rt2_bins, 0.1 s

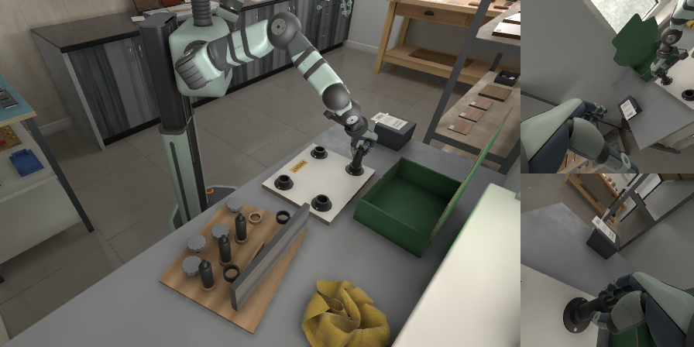R 599 -294 92, -1 1 -100, 86 51 -1, 21, tips 14 22 104, 20 56 105, 5 56 105, -9 36 47. L 490 43 423, 0 1 -100, -91 41 1, 81, tips 13 10 103, 18 -89 104, 3 -89 105, -11 -90 102. Base. Camera 358 -1107 669, -7 76 -65, 100 9 0

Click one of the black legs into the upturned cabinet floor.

0 128 128 125 128 128 128 236 128 129 127 127 126 127 128 128 128 128 128 128 127 128 128 128 128 128 0 128 128 128 128 128 128 128 128 128 128 128 128 128 128 128
